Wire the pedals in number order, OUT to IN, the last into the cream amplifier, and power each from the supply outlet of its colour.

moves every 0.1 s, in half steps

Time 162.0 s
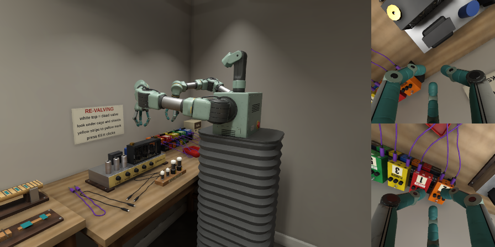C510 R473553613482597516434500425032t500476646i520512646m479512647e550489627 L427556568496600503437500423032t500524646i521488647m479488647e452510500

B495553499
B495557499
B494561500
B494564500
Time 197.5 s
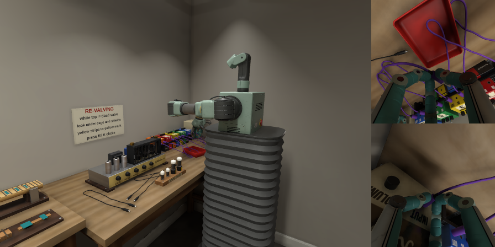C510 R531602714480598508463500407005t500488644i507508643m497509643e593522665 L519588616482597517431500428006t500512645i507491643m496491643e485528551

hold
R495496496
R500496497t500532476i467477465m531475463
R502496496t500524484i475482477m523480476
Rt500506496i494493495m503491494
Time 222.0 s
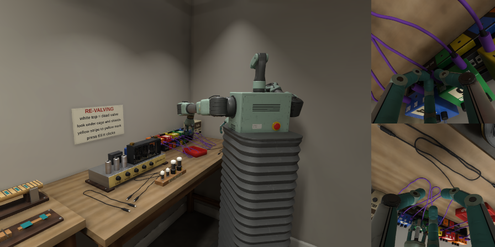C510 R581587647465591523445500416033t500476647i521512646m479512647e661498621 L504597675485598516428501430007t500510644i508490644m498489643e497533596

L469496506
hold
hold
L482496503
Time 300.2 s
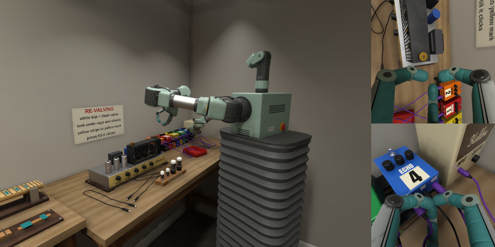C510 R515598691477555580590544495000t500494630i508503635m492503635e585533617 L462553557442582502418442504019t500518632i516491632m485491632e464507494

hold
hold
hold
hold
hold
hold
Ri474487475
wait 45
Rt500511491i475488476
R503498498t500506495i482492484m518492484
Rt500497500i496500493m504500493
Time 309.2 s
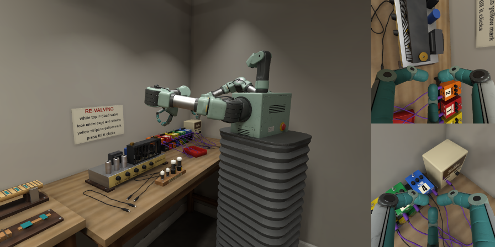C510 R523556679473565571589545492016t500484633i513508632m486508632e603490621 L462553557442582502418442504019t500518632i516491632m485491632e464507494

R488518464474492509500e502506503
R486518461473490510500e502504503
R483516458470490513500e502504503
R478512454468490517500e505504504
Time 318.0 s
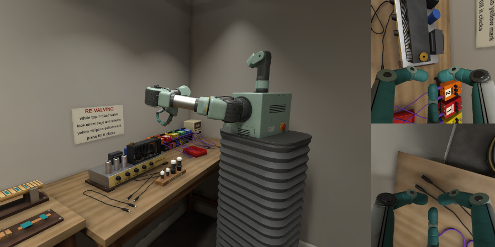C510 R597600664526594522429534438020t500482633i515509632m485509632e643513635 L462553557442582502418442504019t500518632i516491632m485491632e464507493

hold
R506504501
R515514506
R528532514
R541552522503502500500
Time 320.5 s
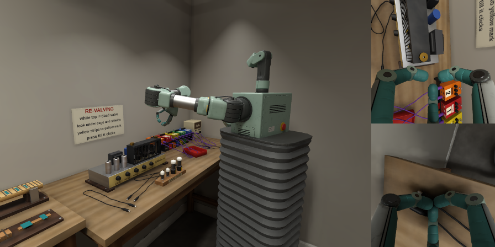C510 R605618671526594523428534440004t500491627i510504630m490505631e645525635 L462553557442582502418442504019t500518632i516491632m485491632e464508493

R503492498t500505499i488495491m512494491
R503482498t500505500i487494491m513493490
R503474498t500505499m514493489
R502468496i487494490
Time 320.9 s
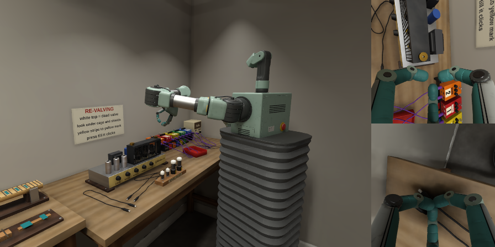C510 R605616671526594522428534440001t500494627i509504631m491504631e646524635 L462553557442582502418442504019t500518632i516491632m485491632e464508493

R500464497t500506498i486493489m514493489e498478501
R498456497500496500500e497472500
R495444496502492499500
R488430497502482499500t500506497i485493488m515492487
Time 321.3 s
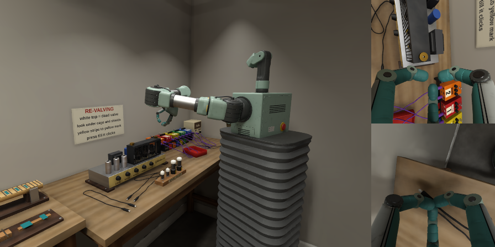C510 R604609670526594523430535438001t500494628i509504631m491504632e647520635 L462553557442582502418442504019t500518632i516491632m485491632e464508493

R482420496503474498500
R474418495503466498500
R466424491504458495500
R454436489504454495500
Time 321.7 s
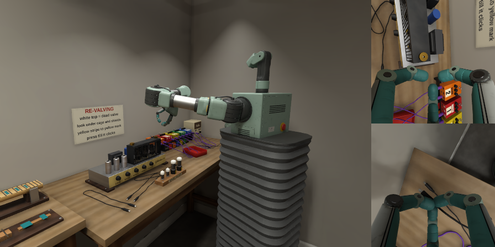C510 R600596670522593530444537426001t500494628i509504632m491504632e649513634 L463553557442582502418442504019t500518632i516491632m485491632e464508493

R442448489506452495500
R432464489508452497500
R423478488508452497500
R415488486506452498500
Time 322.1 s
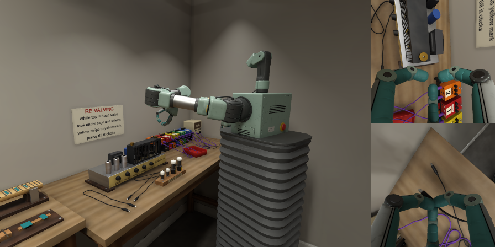C510 R588591669515591538467541415001t500494628i509504632m491504632e645510634 L462553557442582502418442504019t500518632i516491632m485491632e464508493

R409494486506450498500
R409496486507450500500
R409498486507450500500
R409498486507452500500
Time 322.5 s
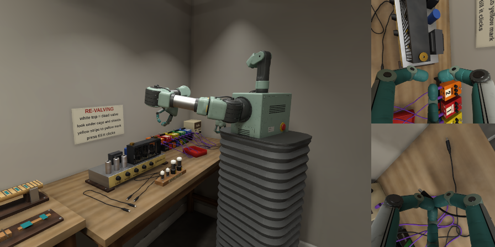C510 R573591667504590544492544411001t500494628i509504632m491504632e637512635 L462553557442582502418442504019t500518632i516491632m485491632e464508493

R409498486507452500500
R408496487507452502500
R408498487507450502500
R409498488507450502500e455518496
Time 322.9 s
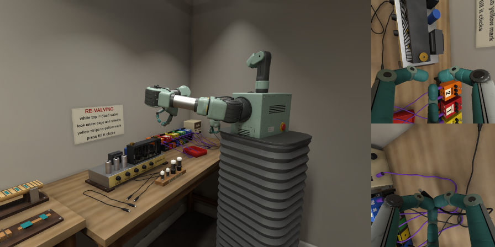C510 R557591665491588547516548414001t500494628i509504632m491504632e630515634 L462553557442582502418442504019t500518632i516491632m485491632e464508493

R410498487507450502500
R410496487507452502500
R410496487508452504500
R410498487506450505500
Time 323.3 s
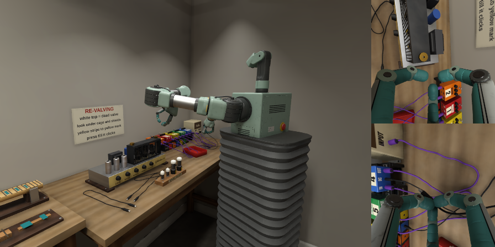C510 R542591663478586546538551423001t500494628i509504632m491504632e623517634 L462553557442582502418442504019t500518632i516491632m485491632e464507493

R412498489506450505500
R412500489506450505500
R414502489506452505500
R420508490505454506500
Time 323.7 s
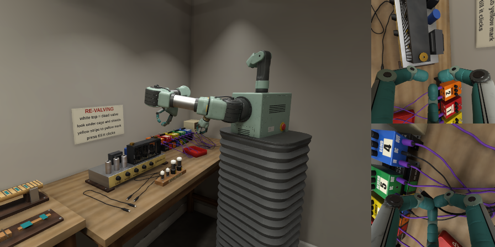C510 R527591661464584540556554438001t500494628i509504632m491504632e617522632 L462553557442582502418442504019t500518632i516491632m485491632e464507493

R427518492505456506500
R438532497504462505500
R447546502504470505500
R459562508502480503500
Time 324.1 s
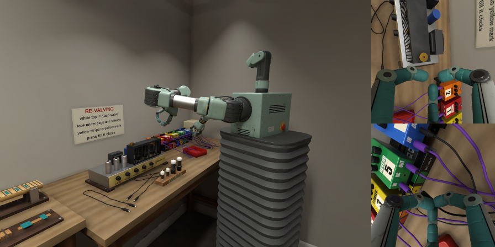C510 R516597661454582533567557451001t500494628i509504632m491504632e611528630 L462553557442582502418442504019t500518632i516491632m485491632e464507493

R467572512501488502500
R474574512501492502500
R478566511
R487552510
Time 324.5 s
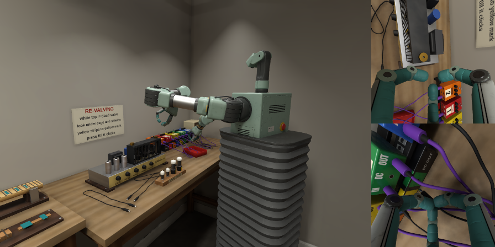C510 R510609663452582531569557455001t500494628i509504632m491504632e605537627 L462553557442582502418442504019t500518632i516491632m485491632e464507493

R492536506
R497520502
hold
hold
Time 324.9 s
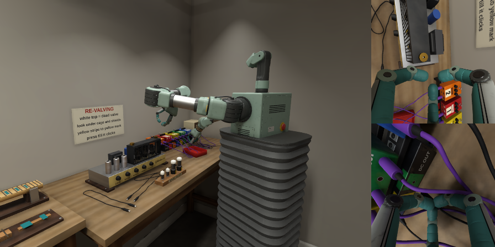C510 R509612664452582531568557455001t500494628i509504632m491504632e602541625 L462553557442582502418442504019t500518632i516491632m485491632e464507493

hold
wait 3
L506496501
hold
hold
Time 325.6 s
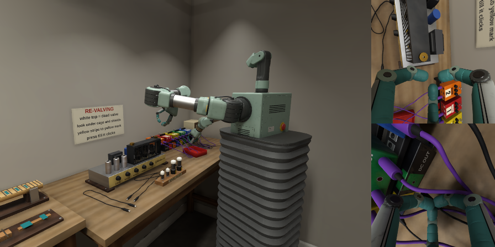C510 R509613664452582531568557455001t500494628i509504632m491504632e602541625 L462553557442582502418442504019t500518632i516491632m485491632e464507494

hold
hold
R497498502
R490496510
R484496512
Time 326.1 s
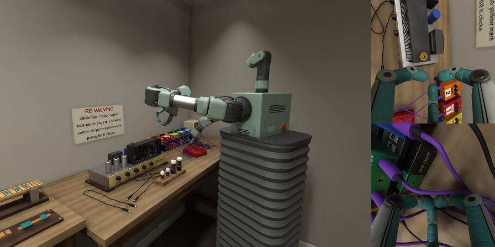C510 R509613665452582531568557455001t500494628i509504632m491504632e601542624 L463553557442582502418442504019t500518632i516491632m485491632e464507494

R482496513502498499500
R489496508
R495496504
hold
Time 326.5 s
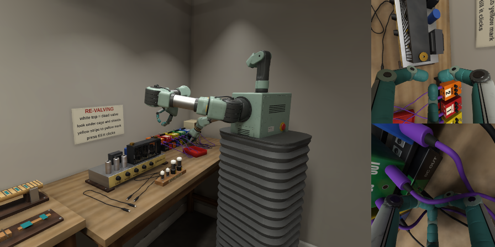C510 R506613667452582531569557456001t500494628i509504632m491504632e597542622 L462553557442582502418442504019t500518632i516491632m485491632e464507494

hold
hold
hold
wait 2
R505496496
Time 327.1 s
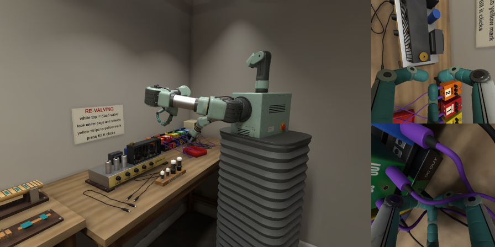C510 R506612667452582531569557456001t500494628i509504632m491504632e597542622 L462553557442582502418442504019t500518632i516491632m485491632e464507494

hold
hold
hold
R502498499
R500498500500498503500
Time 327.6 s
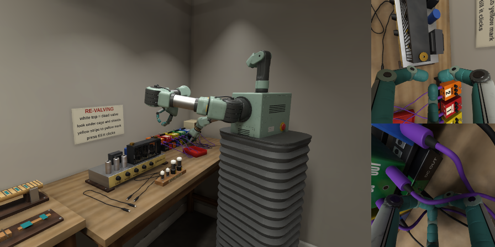C510 R506612667452582531569557456001t500494628i509504632m491504632e597542622 L463553557442582502418442504019t500518632i516491632m485491632e464507494

R496498501
R494498502
hold
hold
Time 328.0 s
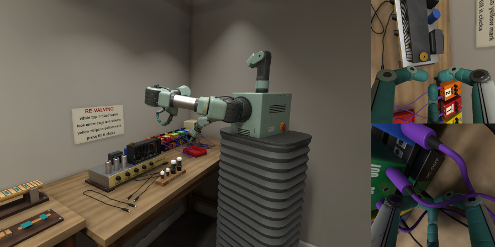C510 R505613667451582531569558456001t500495628i509505632m491504632e596543621 L463553557442582502418442504019t500518632i516491632m485491632e464507494

hold
hold
R505496496
R510496493
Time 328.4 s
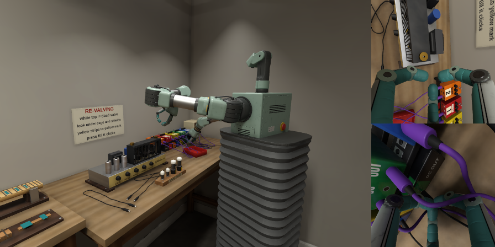C510 R505613667451582531569558456001t500494628i508504632m491504632e596543621 L463553557442582502418442504019t500518632i516491632m485491632e464507494

R512496493
R514496492
R512496493
R510498493
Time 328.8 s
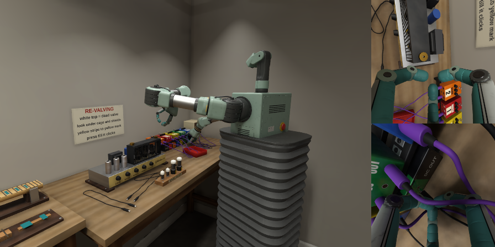C510 R507613667451582531569558456001t500494628i508504632m491504632e598543623 L462553557442582502418442504019t500518632i516491632m485491632e464507494

hold
hold
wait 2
R498498501500498500500
R494498505499496498500
